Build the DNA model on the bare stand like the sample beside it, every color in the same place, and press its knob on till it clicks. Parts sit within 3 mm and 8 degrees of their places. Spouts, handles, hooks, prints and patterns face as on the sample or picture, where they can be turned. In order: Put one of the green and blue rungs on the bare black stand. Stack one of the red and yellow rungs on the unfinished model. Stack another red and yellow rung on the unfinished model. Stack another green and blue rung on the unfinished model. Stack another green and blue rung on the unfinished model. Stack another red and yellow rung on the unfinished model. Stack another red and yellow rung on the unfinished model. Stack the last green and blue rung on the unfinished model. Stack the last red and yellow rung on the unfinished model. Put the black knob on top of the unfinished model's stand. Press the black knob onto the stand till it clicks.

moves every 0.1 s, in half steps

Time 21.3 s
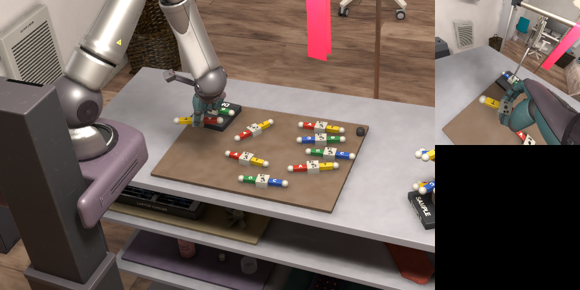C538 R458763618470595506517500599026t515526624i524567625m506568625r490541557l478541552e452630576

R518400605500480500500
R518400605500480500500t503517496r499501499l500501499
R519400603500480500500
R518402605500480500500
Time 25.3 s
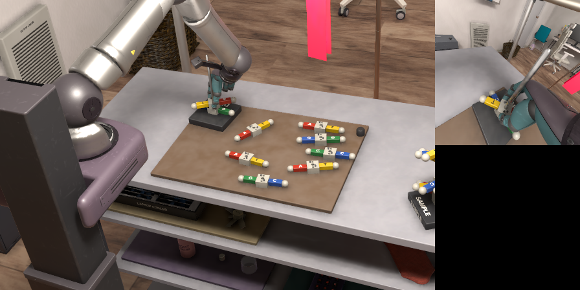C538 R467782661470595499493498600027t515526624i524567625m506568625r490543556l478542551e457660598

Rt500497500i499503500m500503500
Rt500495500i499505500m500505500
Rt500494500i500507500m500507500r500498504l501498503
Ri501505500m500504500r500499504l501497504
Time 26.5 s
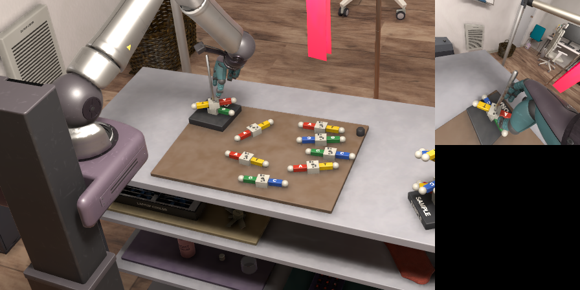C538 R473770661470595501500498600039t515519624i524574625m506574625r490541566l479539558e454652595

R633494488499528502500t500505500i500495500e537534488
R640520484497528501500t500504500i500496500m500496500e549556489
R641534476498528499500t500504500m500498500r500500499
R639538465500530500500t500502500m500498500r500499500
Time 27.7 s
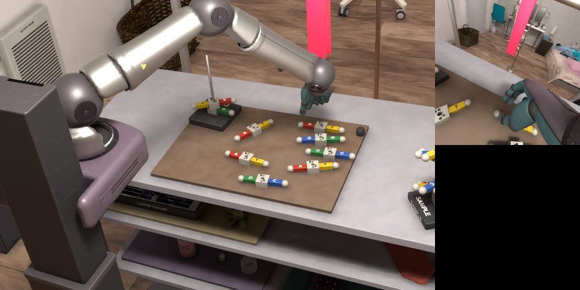C538 R532781636471595512539500592026t515526624i524568625m506567626r490540566l479539559e477675581

hold
hold
hold
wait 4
R496498500
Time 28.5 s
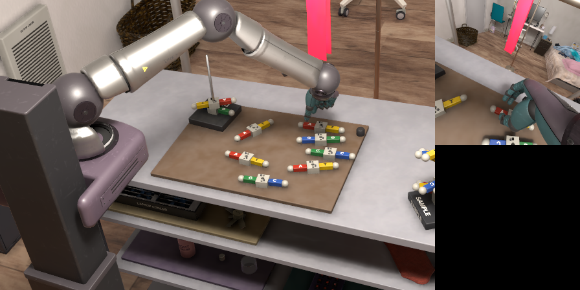C538 R534783634472595512539500592026t515526624i524568625m506567626r490540566l479539559e478676580

hold
hold
R498498499
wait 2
R498520499
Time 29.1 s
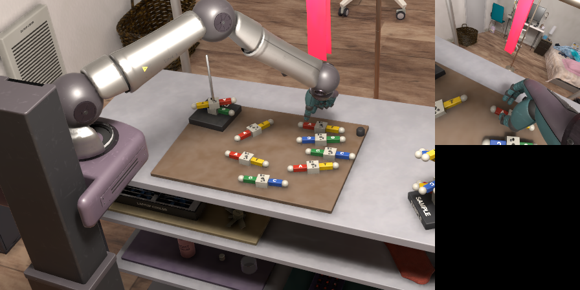C538 R534783635472595512539500592026t515526624i524568625m506567626r490540566l479539559e478676581

R498540499
R498552499
R499546497t500504500i500495500m500494500
R499534497
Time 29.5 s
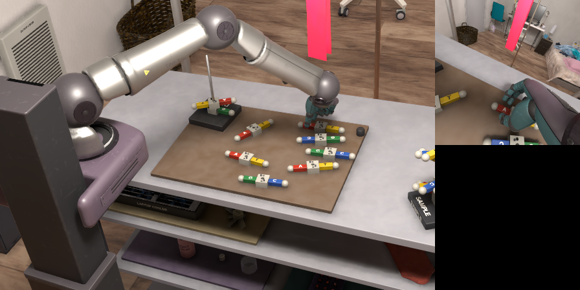C538 R534790635472595512539500592025t515527624i524567625m506567626r490540566l479539559e479682581

R499522497t500504500i500495500m500494500
R498510499t500504500i500495500m500494500
Ri500495500m500494500
Rt500503500i500495500m500497499
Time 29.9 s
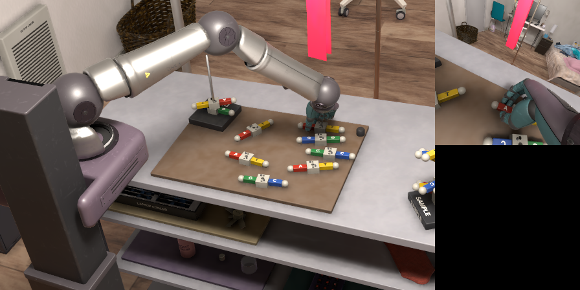C538 R534793634472595512539500592014t515531624i524560625m506560626r490540566l479539559e479685581

Rt500499500i500495500m500500499
Rt500501500i500499500m500497499
Rt501507498i499498499m500494498r500500499l500500499
R493498508t501513496i499496498m499492497r500500497l500500497
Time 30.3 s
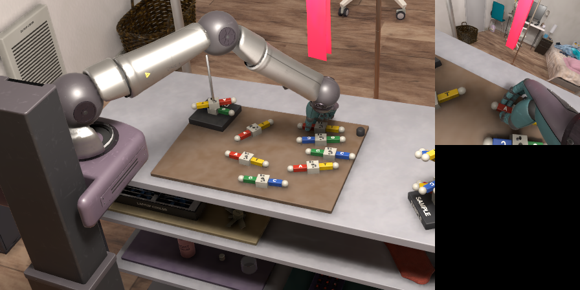C538 R534793635472595512539500592013t515530625i524558626m507558626r490540566l479539559e479685581

R485494524t502517495i499494498m499492497
R480492531t500508498i500497499m500496499r500500499l500500499
R484496526t500499500i500500501m501501500r500500502l500500502
R491502512t500496500i500502500m500503500l500500502
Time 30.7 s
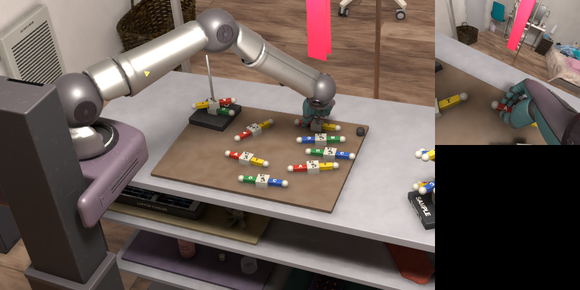C538 R531792638472595512539500592012t515531624i524559626m507559626r490540564l479539558e478684583

Rt500494501i500504500m500505500
Rt500489500i501514499m500513499l500500501
Rt500488500i500516500m500515500
Rt500492500
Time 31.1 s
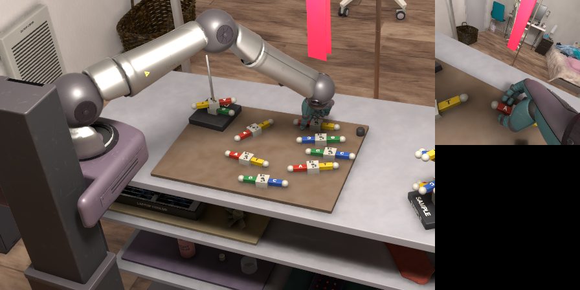C538 R531793639472595512539500592034t515521625i525570625m507570625r490540566l479539559e477685583

Rt500497500
Rm500502500
R499498497
R510498491500496500500
R522496482500494500500
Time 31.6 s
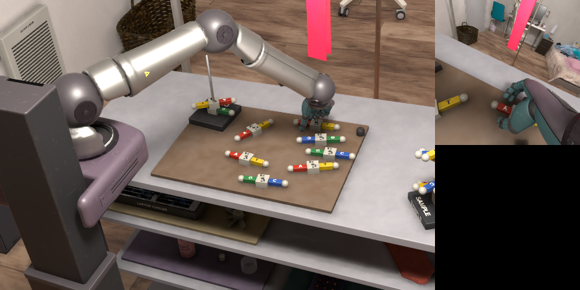C538 R532793639472595512539500592043t515518625i524576626m507576626r490540566l478539559e478685583

R536494477500494500500
R540492479
R531496486
R518498492t500506500i500494500m500494500
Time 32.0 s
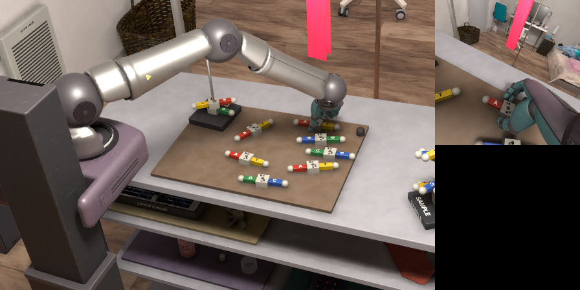C538 R538792636471595511537500593043t515518625i524576626m507576626r490540566l478539559e479690580

hold
R499502497t500506500i500494500m500494500
R498500499t500505500i500494500m500494500
Rt500505500i500494500m500494500
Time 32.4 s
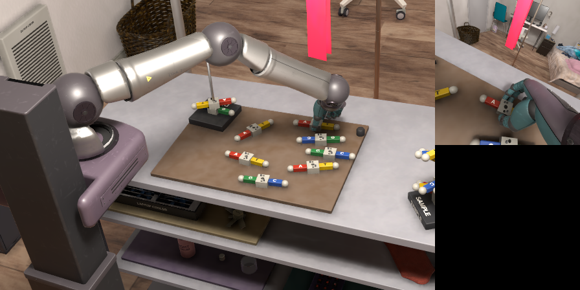C538 R539793635471595511536500593030t515524625i524569626m507569626r490540566l478539559e480692580

Rt500501500i500498500m500499500
Rt500508498i499497499m499497498l500500499
Rt501515496i499495498m499495497r500500497l500500497
Rt502519494i499492497m499492496l501500497
